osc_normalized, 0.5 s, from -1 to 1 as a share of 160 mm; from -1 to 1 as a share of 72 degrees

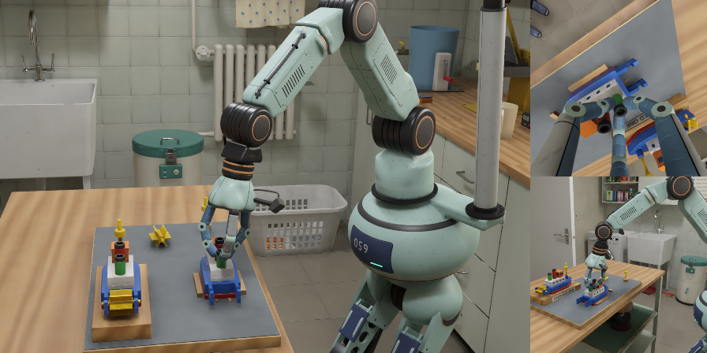R 568 109 113, 22 4 -97, 97 8 22, 14, tips 0 -13 145, 13 8 145, -14 9 146. Base. Camera 1234 1145 676, -56 -76 -31, -81 58 3

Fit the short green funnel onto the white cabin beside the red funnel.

[-0.018, -0.007, 0.112, 0.000, 0.000, 0.000, 0.67, 0.000, -0.047, 0.013, 0.062, 0.028, 0.021, -0.061, 0.027, 0.020, 0.000, 0.000, 0.000]
